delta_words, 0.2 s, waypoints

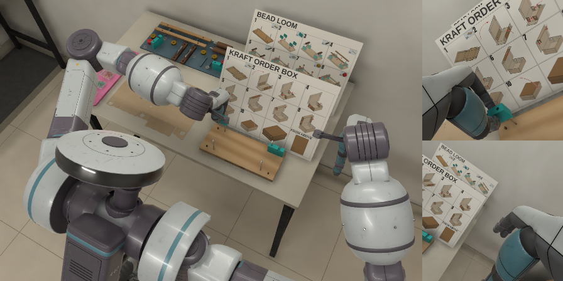R 331 941 547, -1 100 0, 47 0 88, 119, tips 21 -14 152, 30 130 154, 6 130 155. L -21 1155 823, 1 100 4, -40 4 -92, 1, tips 21 -43 153, 24 -74 154, 9 -55 79. Base. Camera 2068, -4 85 53, 100 5 0

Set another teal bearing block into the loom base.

R right 0t500500500i500500500 L right 1 up 2 tipaway 1 tipleft 2 close 1t502483495i503516494m500500500 B500500500
